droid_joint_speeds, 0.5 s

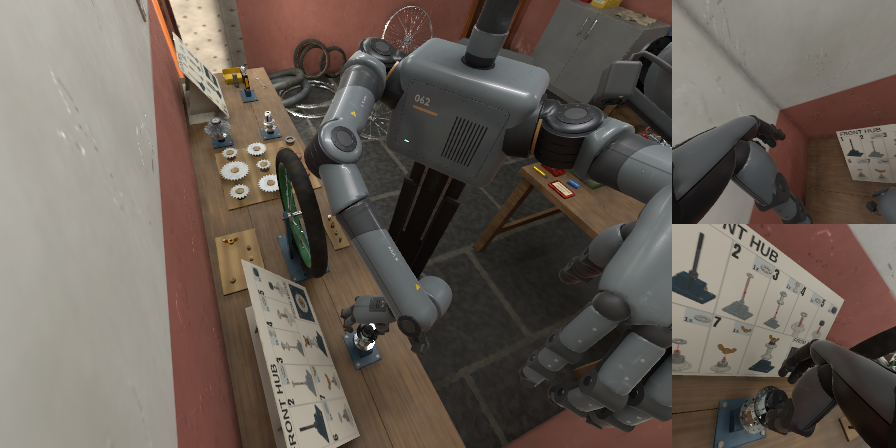R joints 88 6 -103 63 -103 92 -34, 489 55 155, 1 0 -100, 36 -93 0, 48, tips 17 14 123, 26 79 125, 6 79 125, -13 40 66. L joints 78 76 -34 111 82 -99 50, 560 233 641, 0 0 -100, -100 0 0, 96, tips 17 13 122, 29 -106 123, 6 -107 125, -18 -107 121. Torso joints 804. Base. Camera 757 111 892, -53 -32 -79, -56 83 5

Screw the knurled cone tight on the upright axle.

[0.01, 0.20, -0.04, 0.18, -0.02, -0.06, -0.01, 0.52, 0.002, 0.006, 0.001, 0.000, 0.000, 0.000, 0.000, 0.000, 0.000, 0.000, 0.000, 0.000, 0.00, 0.01, 0.01, 0.02, 0.01, -0.01, 0.01, 0.00, 0.000, 0.000, 0.000, 0.000, 0.000, 0.000, 0.000, 0.000, 0.000, 0.000, 0.000, 0.000, 0.000, 0.000, 0.000, 0.002]
